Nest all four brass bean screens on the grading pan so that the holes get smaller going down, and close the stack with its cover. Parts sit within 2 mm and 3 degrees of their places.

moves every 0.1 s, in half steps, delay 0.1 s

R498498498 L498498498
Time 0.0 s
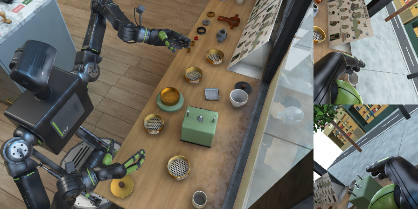C555 R465699342540514591592493461096t515488623i521606624m504606625r487607622l472604602e385759288 L515673440577515438444468423096t515512623i521394624m504394625r487393622l472396602e427674512

B497504500
B490514500
B480527500
R498496514 B473537500
B469541500
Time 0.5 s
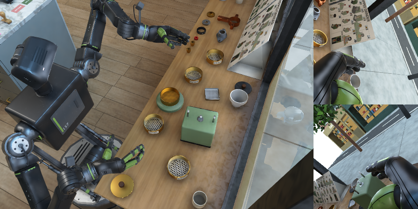C555 R463699350540513591592494460096t515488623i521606624m504606625r487607622l472604602e384759296 L514673447577516438445468423096t515512623i521394624m504394625r487393622l472396602e426674519

B470540500
B475534500
B483523500
hold
hold
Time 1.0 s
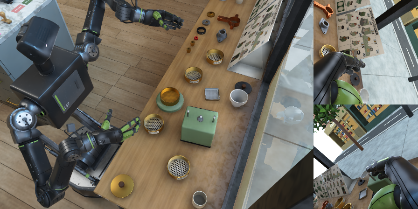C555 R459699375540514590592493461096t515488623i521606624m504606625r487607622l472604602e380759319 L510673472577515438444467424096t515512623i521394624m504394625r487393622l472396602e422673542

hold
hold
hold
hold
hold
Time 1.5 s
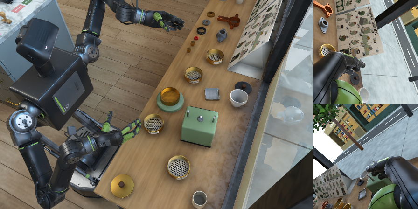C555 R459699373540514591592493461096t515488623i521606624m504606625r487607622l472604602e380759319 L510673470577515438444468423096t515512623i521394624m504394625r487393622l472396602e422674543

hold
hold
R474500488
R446498475
R422498467
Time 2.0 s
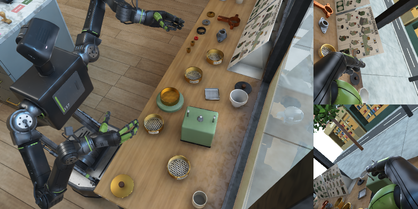C555 R456699372540514591592493460096t515488623i521606624m504606625r487607622l472604602e378759319 L510673470577515438444467423096t515512623i521394624m504394625r487393622l472396602e422674543

R411498461
R407498459e410510491
R405498459e414516503
R405498459e420520513
R405498457
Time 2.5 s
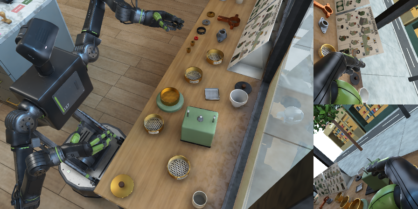C555 R431699361541514590591493460096t515488623i521606624m504606625r487607622l472604602e355761315 L510673470577515438444468424096t515512623i521394624m504394625r487393622l472396602e422674543

R405500457
R405500459
R405500459
R407498459
R415498461
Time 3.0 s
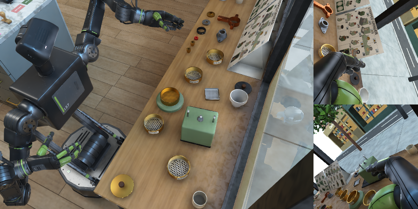C555 R405699350541514590591493460096t515488623i521606624m504606625r487607622l472604602e340767322 L510673470577515438444468424096t515512623i521394624m504394625r487393622l472396602e422674543

R426500465
R438500471
R452500477
R474500486
hold
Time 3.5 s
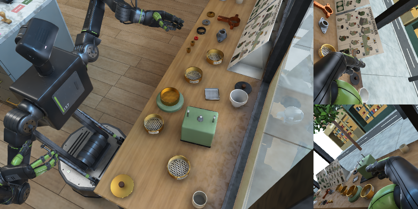C555 R388699343541514590591493460096t515488623i521606624m504606625r487607622l472604602e337769325 L510673470577515438444468423096t515512623i521394624m504394625r487393622l472396602e422674543

hold
hold
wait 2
R502498498
R504498498
hold
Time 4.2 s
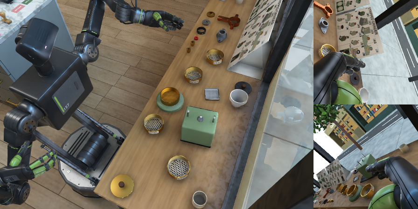C555 R387699342540514591592493460096t515488623i521606624m504606625r487607622l472604602e337769325 L510673470577515438444468423096t515512623i521394624m504394625r487393622l472396602e422674543

hold
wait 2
L502504496496502502500
L502508488488506506500e504506502
L504514482480508512500e504506502
L504518476470512516500e506512504
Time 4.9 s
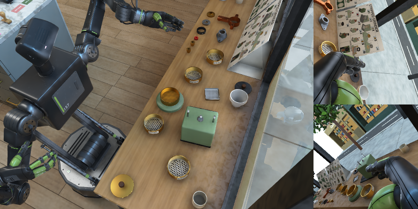C555 R388699342540514590592493460096t515488623i521606624m504606625r487607622l472604602e337769325 L510674469575514436444463426096t515512623i521394624m504394625r487393622l472396602e422674543

L500520466460516519500e508516506
R502498498 L499518460452518523500e512520506
L497516456444518527500e514524508
L495510452434520531500e516528508
L495498450426520535500e518530508
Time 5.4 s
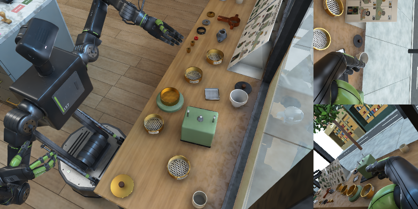C555 R388699342540514590592493460096t515488623i521606624m504606625r487607622l472604602e337769325 L509678459564499423446428457096t515512623i521394624m504394625r487393622l472396602e425679545

L495488452417520541500e520534506
L497476458409518545500e520536506
L500462468401516549500e522540506
L510450482395516553500e524542506
L522446500391514558500e528548504
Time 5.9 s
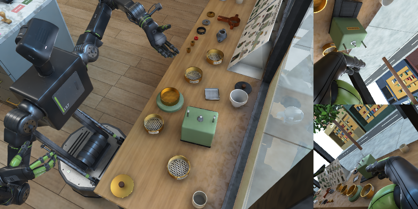C555 R388699342540514590592493460096t515488623i521606624m504606625r487607622l472604602e337769324 L507672448560460431480409536096t515512623i521394624m504394625r487393622l472396602e430688546

L538446521387510562500e528548502
L553454539385506564500
L569468557383502566500
L581490569383500568500
L589516579385496570500
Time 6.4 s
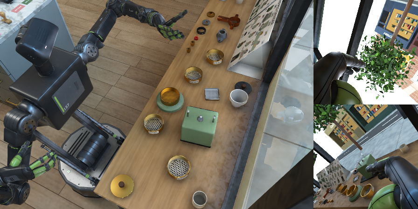C555 R388699342540514590592493460096t515488623i521606624m504606625r487607622l472604602e337769325 L520659457586453479519492598096t515512623i521394624m504394625r487393622l472396602e437699546

L593546583387492570500
L591574581391488570500
L585600573397484571500
L571624561405480571500
L555642547413476571500
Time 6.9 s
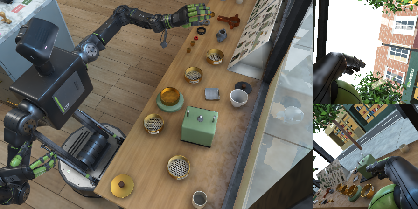C555 R388699342540514590592493460096t515488623i521606624m504606625r487607622l472604602e337769325 L545676480598516507483584552096t515512623i521394624m504394625r487393622l472396602e445711544

L536648533421474569500e524536482
L518648518429472567500e520530484
L502640508439472563500e520528482
L488632496449474559500e520530480
L476620490459476555500e518524482
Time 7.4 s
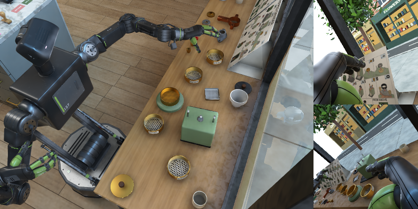C555 R388699342540514590592493460096t515488623i521606624m504606625r487607622l472604602e337768325 L552718487567574494427565480096t515512623i521394624m504394625r487393622l472396602e451721539

L470604486467478550500e516518484
L468582484473482544500
L468566484479484538500
L472552488486488530500
L478538490490492522500
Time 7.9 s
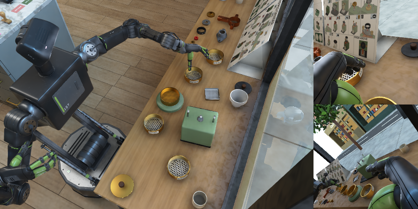C555 R388699342540514590592493460096t515488623i521606624m504606625r487607622l472604602e337768325 L543746483532592478415518451096t515512623i521394624m504394625r487393622l472396602e454726535

L486522494494494514500
L494508496
L498500498500500502500
hold
hold
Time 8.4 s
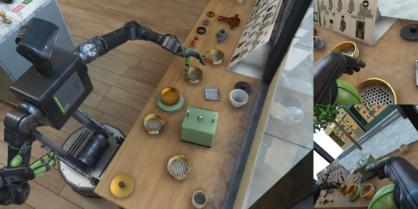C555 R388699342540514590592493460096t515488623i521606624m504606625r487607622l472604602e337769325 L539752482522594474416505446096t515512623i521394624m504394625r487393622l472396602e455728534

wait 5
L500498500t500501500i500498500
Lt500507497i500492496m500495498r500498499
Lt498514492i500486492m500487492r500491495l500495497
Lt500520488i500480487m500484489r500485491l499491494
Lt501518487i500481485m500485488r500484489l498484486
Lt500511490i500488489r500485488l498484484
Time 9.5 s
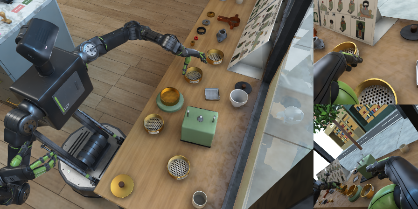C555 R388699342540514591592493460096t515488623i521606624m504606625r487607622l472604602e337769325 L539751482522594474416505446096t514528614i521379617m504380617r487382615l472390599e455728534

Lt500505494i500494493m500491493
Lt500502497r500494494
Ll499495495
L500508500t500493507i500512510m500512510r500512509l501505506
L498528500t500488510i500512510m500512510r500511510l501505505
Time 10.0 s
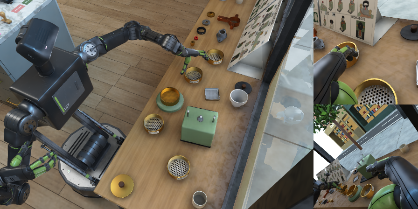C555 R388699342540514590592493460096t515488623i521606624m504606625r487607622l472604602e337769325 L539752482522594474416505446096t515536606i521371607m504370608r487370604l470377586e455728534

L498544500i500511509m500511509r500511509l502508508
L498548500i500501501m500501500r500504503
L500544500t500497501i500504502m500502500
L500536500t500505497i500501501m500501501
L498522500t500502499
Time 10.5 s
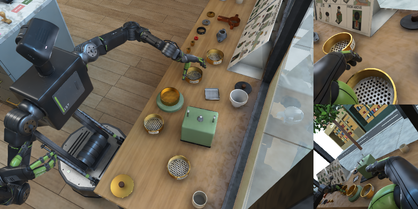C555 R388699342540514590592493460096t515488623i521606624m504606625r487607622l472604602e337769325 L539763482522594474416505446096t515524616i521383617m504381617r487382615l473387596e453729535

L498508500t500499500
Lt500497502
Lt500494502i500504501m500503500
Lt500499501i500500499m500500499
Lt500495503i500506504m500505504r500504503l499511508
Li500503502m500503503
Li500505503m500505503r500505503
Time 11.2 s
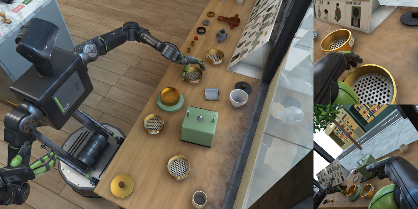C555 R388699342540514590592493460096t515488623i521606624m504606625r487607622l472604602e337769325 L539765482522594474416505446096t515522617i521385618m504384619r487383615l472389598e453730535

Lt500498501i500507503m500506503r500505503l500504502
Lt500498501i500504503m500506503r500505503l500504502
Lt500496503i500504503r500505503l500505502
Lt500496503i500504502m500505501r500505502l500505502
Lt500495503i500505502m500505501r500505501l500505502
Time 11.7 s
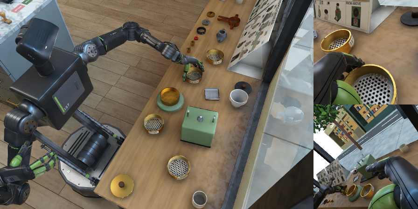C555 R388699342540514590592493460096t515488623i521606624m504606625r487607622l472604602e337769325 L539765482522594474416505446096t515517621i521392623m504392625r488390620l472404607e453730535

Lt500497501i500501501r500505501l500506501
Lm500505500r500506500l500505501
Lm500504500r500505500l500503500
Lm500504500r500505500l499499499
Lm500505500r500505500l499497498
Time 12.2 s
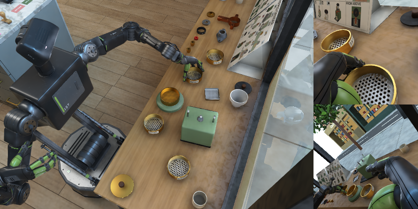C555 R388699342540514590592493460096t515488623i521606624m504606625r487607622l472604602e337769325 L539765482522594474416505446096t515517621i521393624m504399625r488399621l474417611e453730535

Lt500490503i500505502m500502500r500502500l499484495
Lt500472506i500514504m500506500
Lt501455504i499523505m500511500
Lt501451502i499526505m500514500
Lt501452501i498529504m501521499r500502500l499499500
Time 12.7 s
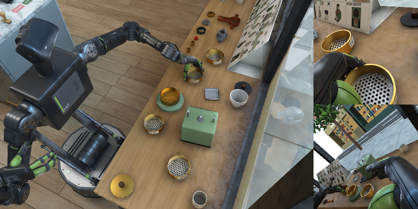C555 R388699342540514591592493460096t515488623i521606624m504606625r487607622l472604602e337769325 L538765482523594474416506446096t515508624i522395624m503399625r488402621l473404606e453730535

Lt501454501i498531504m501522499r500508501l499501501
hold
Lr500508501
Lt499482501i500505501m501515500r500514500
Lt500480501i500514503m501516500r500518500
Lr500517500
Lt498480501i499513503r501513500
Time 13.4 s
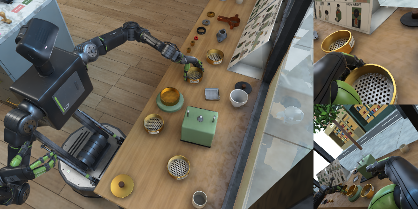C555 R388699342540514591592493460096t515488623i521606624m504606625r487607622l472604602e337769325 L539765482523594475416506446096t516509623i522397625m504400625r486407622l472406608e453730535

Lt496481501
Lr502511500
Lt495482500
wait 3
L502484498
L500466498500502502500
L492442492500508500500e502476504
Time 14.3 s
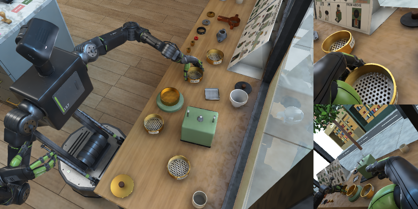C555 R388699342540514590592493460096t515488623i521606624m504606625r487607622l472604602e337769325 L539763482522594475416505446095t517508623i522396625m504400625r485407622l472406608e453730535

L480428482500514500500
L464424470500522500500
L451428455498528500500
L441432449498532500500
L435440443500534500500
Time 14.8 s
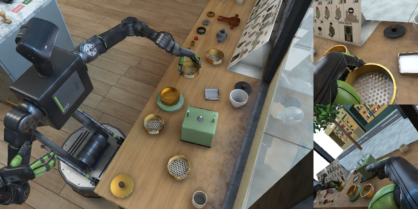C555 R388699342540514591592493460096t515488623i521606624m504606625r487607622l472604602e337768325 L529745474517594471407505463095t517508623i522396625m504400625r485407622l472406608e453723537

L433450441500534500500
L431460437500532500500
L431476437500528500500
L435494441500524502500
L447512451500516502500
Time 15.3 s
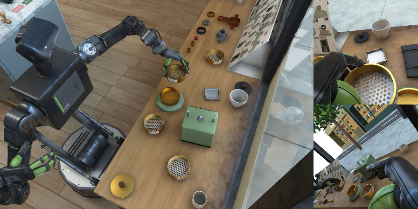C555 R388699342540514591592493460096t515488623i521606624m504606625r487607622l472604602e337768325 L510735458508594468401506491095t517508623i522396625m504400625r485407622l472406608e453722537

L461528463500508500500
L474534478498504500500
L486530488
L496522496
L500514498
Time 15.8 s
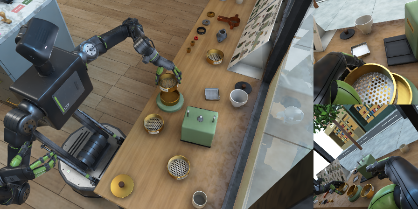C555 R388699342540514591592493460096t515488623i521606624m504606625r487607622l472604602e337768325 L502743451506594467400505497095t517508623i522396625m504400625r485407622l472406608e454724536

L500506500
L500502500
hold
hold
L504500486502500500500
L506502470504500500500
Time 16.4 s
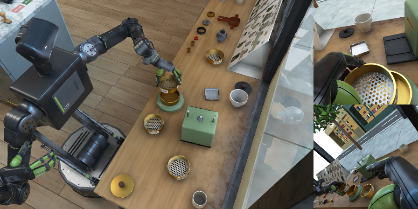C555 R388699342540514590592493460096t515488623i521606624m504606625r487607622l472604602e337768325 L502744451506594466400505497095t517508623i522396625m504400625r485407622l472406608e453724536

L509504460
L509508462502500498500
L506516476
L502520492
L500516500
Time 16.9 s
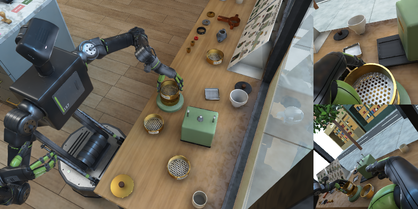C555 R388699342540514591592493460096t515488623i521606624m504606625r487607622l472604602e337768325 L504747442507595469400506497095t517508623i522396625m504400625r485407622l472406608e461733526

L500510500
L500508500
L500506500
L500506500
L500506500
